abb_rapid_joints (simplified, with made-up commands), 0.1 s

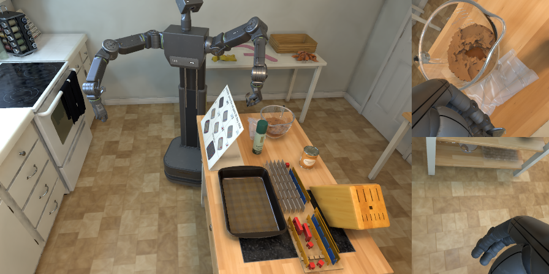R joints 95 42 -127 55 -60 62 125, 570 -394 982, -27 -44 -85, 43 74 -52, 30, tips 13 18 105, 20 60 105, 5 61 105, -8 34 55, -18 33 50. L joints -29 133 -6 89 134 -69 99, 429 461 1118, -3 -57 -82, 32 -79 53, 0, tips 12 -33 104, 19 -40 104, 5 -43 105, -9 -36 47, -18 -36 43. Torso joints 832. Base. Camera 1678 447 1894, -75 -14 -64, -20 98 3
T_ROB_R: MoveAbsJ [95.1,42.1,-127.4,55.2,-60.2,62.2,124.5], v10, fine, tool0;
T_ROB_R: g_MoveTo 29.7;
T_ROB_R: Set_thumb [12.7,18.2,104.8];
T_ROB_R: Set_index [19.6,60.3,105.1];
T_ROB_R: Set_middle [5.1,60.6,104.9];
T_ROB_R: Set_ring [-8.1,33.5,55.3];
T_ROB_R: Set_little [-17.8,32.8,49.8];
T_ROB_L: MoveAbsJ [-29.4,133.3,-5.9,89.1,133.9,-69.2,99.5], v10, fine, tool0;
T_ROB_L: g_MoveTo 0.0;
T_ROB_L: Set_thumb [11.7,-32.7,103.5];
T_ROB_L: Set_index [19.2,-39.5,104.0];
T_ROB_L: Set_middle [5.1,-43.3,104.9];
T_ROB_L: Set_ring [-8.7,-35.9,46.8];
T_ROB_L: Set_little [-18.5,-35.5,43.0];
Set_torso [832.3];
Set_base [0.0,0.0,0.0];

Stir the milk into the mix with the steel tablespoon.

T_ROB_R: MoveAbsJ [95.0,42.0,-127.3,55.0,-60.1,62.3,124.4], v10, fine, tool0;
T_ROB_R: g_MoveTo 30.1;
T_ROB_R: Set_thumb [12.8,18.1,104.9];
T_ROB_R: Set_middle [5.2,60.1,105.8];
T_ROB_R: Set_ring [-8.1,33.4,55.1];
T_ROB_R: Set_little [-17.6,32.8,49.9];
T_ROB_L: MoveAbsJ [-29.6,133.4,-5.8,88.9,134.0,-69.3,99.4], v10, fine, tool0;
T_ROB_L: Set_thumb [21.5,-67.8,81.5];
T_ROB_L: Set_index [12.4,-18.4,90.4];
T_ROB_L: Set_middle [3.4,-26.6,93.4];
T_ROB_L: Set_ring [-8.8,-36.0,46.5];
T_ROB_L: Set_little [-18.1,-35.6,43.1];
